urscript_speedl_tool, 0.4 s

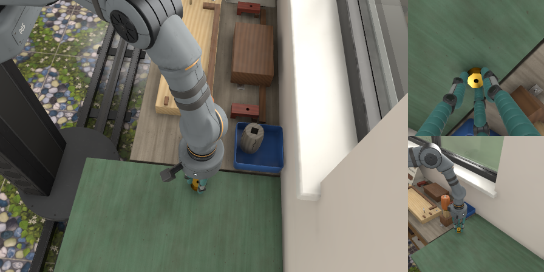R 30 849 332, 0 100 0, -97 0 24, 29. Base. Camera 872, 5 87 49, 100 -5 0

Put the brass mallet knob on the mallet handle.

speedl(in_tool([0.001, 0.000, -0.104, 0.01, 0.00, -0.04]), a=5)
rq_move(254)
set_base([0.000, 0.000, 0.000])
